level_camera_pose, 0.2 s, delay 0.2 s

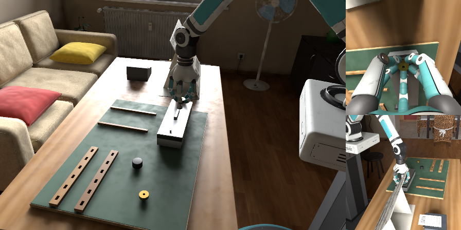R 65 512 955, 0 100 0, 32 0 -95, 24, tips 0 -20 147, 19 -7 147, 12 17 146, -11 16 147, -18 -6 147. Base. Camera 591, 3 53 85, 100 -5 0
R516628489500600500532500405024t500500500i500500500m500500500r500500500l500500500 B500500500

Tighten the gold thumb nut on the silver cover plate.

R516628489500600500449500414006t500510496i488505493m492489494r506489493l515504493
